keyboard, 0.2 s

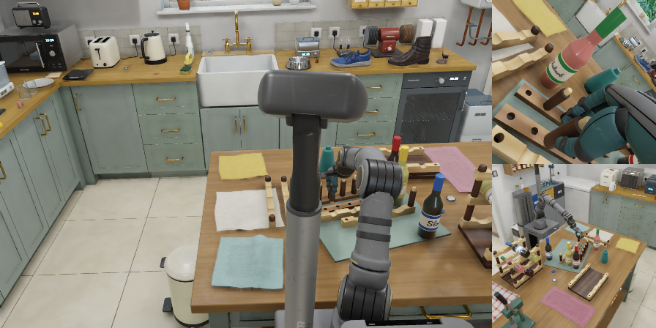R 268 788 1140, 0 100 0, -8 0 100, 14, tips 13 25 104, 21 51 106, 6 52 105. Base. Camera 908, -2 51 86, 100 4 0

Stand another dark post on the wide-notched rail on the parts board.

> d23 f3 s34 q1 x14 thumb 0 2 0
